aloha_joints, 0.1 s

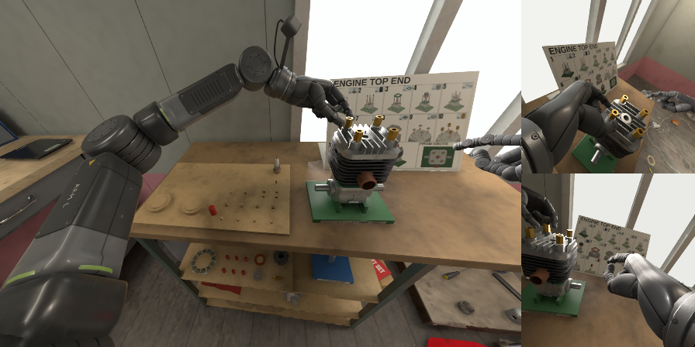R joints -17 117 37 122 -104 24 -110, 529 -193 178, 29 49 -82, 92 9 38, 0, tips 33 78 94, 29 110 121, 5 40 64, -10 38 59, -22 37 55. L joints 114 39 -82 81 124 -50 38, 589 37 242, -26 -77 -58, -94 33 0, 16, tips 15 -25 124, 15 -69 125, 6 -43 74, -10 -40 66, -21 -39 60. Torso joints 170. Base. Head 25 30. Camera 169 37 409, 68 37 -64, 41 -91 -8
[1.984, 0.688, -1.437, 1.420, 2.169, -0.866, 0.665, 0.17, 0.015, -0.025, 0.124, 0.015, -0.069, 0.125, 0.006, -0.043, 0.074, -0.010, -0.040, 0.066, -0.021, -0.039, 0.060, -0.298, 2.047, 0.646, 2.124, -1.816, 0.411, -1.921, 0.00, 0.033, 0.078, 0.094, 0.029, 0.110, 0.121, 0.005, 0.040, 0.064, -0.010, 0.038, 0.059, -0.022, 0.037, 0.055, 0.170, 0.000, 0.000, 0.000, 0.435, 0.525]

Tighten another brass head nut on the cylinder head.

[2.091, 0.735, -1.572, 1.575, 1.972, -0.726, 0.992, 0.17, 0.015, -0.025, 0.124, 0.015, -0.069, 0.125, 0.006, -0.043, 0.074, -0.010, -0.040, 0.066, -0.021, -0.039, 0.060, -0.304, 2.046, 0.645, 2.124, -1.824, 0.409, -1.916, 0.00, 0.032, 0.078, 0.094, 0.029, 0.110, 0.121, 0.005, 0.040, 0.064, -0.010, 0.037, 0.059, -0.022, 0.037, 0.055, 0.171, 0.000, 0.000, 0.000, 0.434, 0.525]
